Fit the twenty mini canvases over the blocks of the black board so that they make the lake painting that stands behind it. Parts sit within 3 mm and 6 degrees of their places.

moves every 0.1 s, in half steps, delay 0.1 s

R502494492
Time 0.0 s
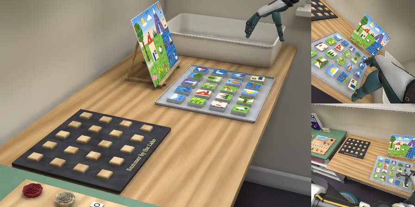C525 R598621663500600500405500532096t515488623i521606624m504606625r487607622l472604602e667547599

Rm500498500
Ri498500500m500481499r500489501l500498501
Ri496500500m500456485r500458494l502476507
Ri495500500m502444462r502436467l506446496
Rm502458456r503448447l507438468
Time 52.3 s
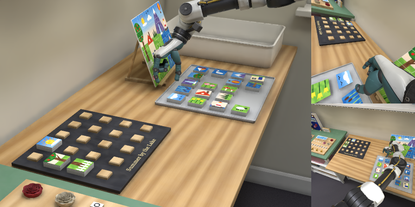C525 R515653641508596473404500471036t515512624i515582625m506543574r490540566l478539560e599575633

B469499491
B478499493
B489499497
hold
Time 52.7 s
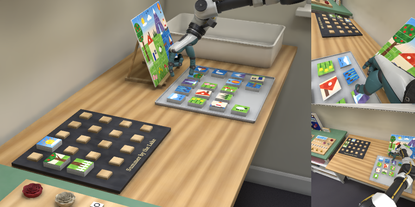C525 R526653654508596473404500473036t515512624i515582625m506543574r490540566l478539560e612575645

hold
hold
hold
hold
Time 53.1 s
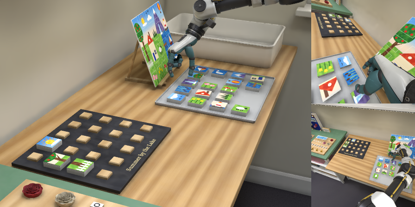C525 R525654653508596473404500473036t515512624i515582625m506543574r490540566l478539560e612575646

hold
hold
hold
R506496491500498500500
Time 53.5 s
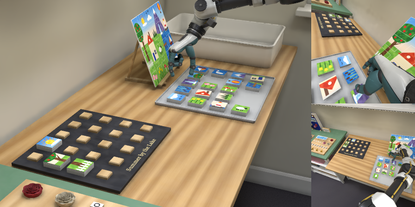C525 R526653654508596473404500473036t515512624i515582625m506543574r490540566l478539560e613574646

R517494481500486500500
R530494468500470500500
R549494452500450500500
R564496441500432500500
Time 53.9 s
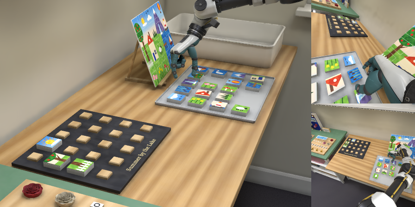C525 R529654650511596475408500460036t515512624i515582625m506543574r490540566l478539560e613574647

R575494438500416500500
R577494445500406500500
R579496455500402500500
R577496470500402500500
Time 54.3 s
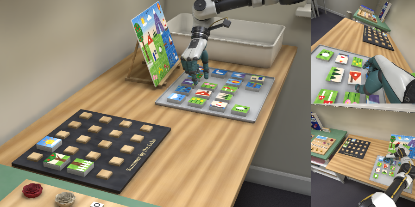C525 R544654640523596486447500415036t515512624i515582625m506543574r490540566l478539560e612575646

R576496486500400498500
R572494501500402498500
R570494517499400498500
R568494533500400498500
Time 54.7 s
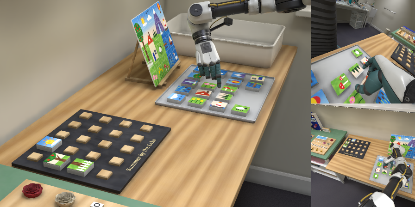C525 R557654639527596504513500401036t515512624i515582625m506543574r490540566l478539560e610580640

R564496549500402498500
R562498565502404499500
R554504573500412498500
R545510571500424498500
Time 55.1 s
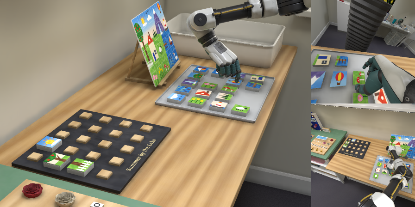C525 R569655652519596520573500431036t515512624i515582625m506543574r490540566l478539560e612583641

R534518556500444498500
R523520541502462500500
R513514522502478500500
R508504508
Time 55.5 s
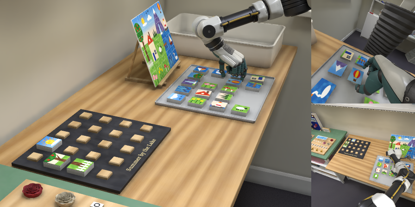C525 R574659663511596525592500461036t515512624i515582625m506543574r490540566l478539560e616584644

R504498499500498500500
hold
hold
hold
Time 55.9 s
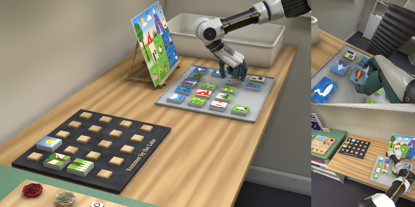C525 R574660664510596526593500463036t515512624i515582625m506543574r490540566l478539560e616584644

hold
hold
R502496499
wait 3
R510496502
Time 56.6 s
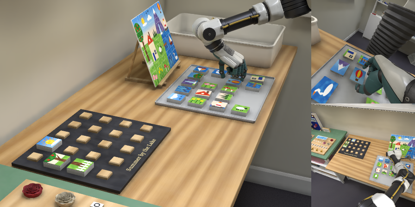C525 R574660664510596526593500463036t515512624i515582625m506543574r490540566l478539560e616585644

R513496507
R513504507
R510512502
R507522498
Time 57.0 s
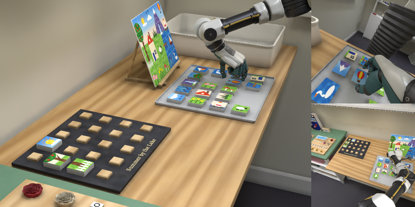C525 R575661665510596526593500463036t515512624i515582625m506543574r490540566l478539560e617584645

R503522497t500505500i500495500
R503516495
R503506495i500495500
Rt501504500i501495500
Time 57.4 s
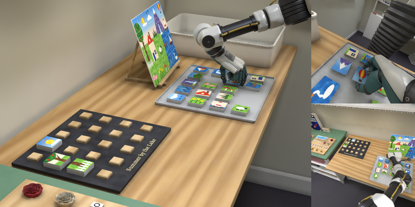C525 R575666665511596526593499463031t515515624i515578625m506543574r490540566l478539560e616590640

R505496497t501514498i502486498m500500498r500500498l501501498
Rt501523495i502477495m500500497r500500497
Ri502479495m500500497l501501497
Rt501520496i502481496m500500497r500500497
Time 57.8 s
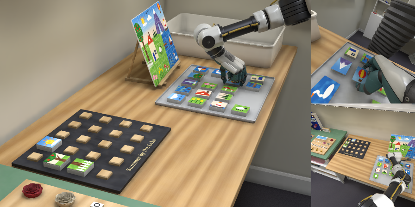C525 R575666665510596526593500463028t515517624i515576625m506543572r490540564l479540558e616590640

R505490497t501515498i502485498m500500497r500500497l500500498
R505480497t500513498i501487498m500500497l500500498
R505470497t500511499i501489499m500500497r500500497l500500498
R504460499t500509499i501490499m500500497l500501498
